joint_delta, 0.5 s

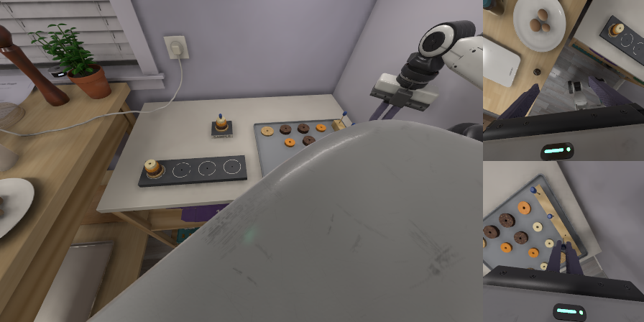R joints 102 126 -92 101 85 -98 52, 149 -649 130, 0 0 -100, -98 -22 0, 12. L joints 132 47 -110 100 119 -97 49, 427 241 317, 0 0 -100, 0 -100 0, 128. Torso joints 337. Base. Head -42 53. Camera 125 -50 518, 45 -40 -80, -67 -74 0

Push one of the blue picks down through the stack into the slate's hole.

R420441574655575499717496 L501499500499501499500500 B500500500 E501500
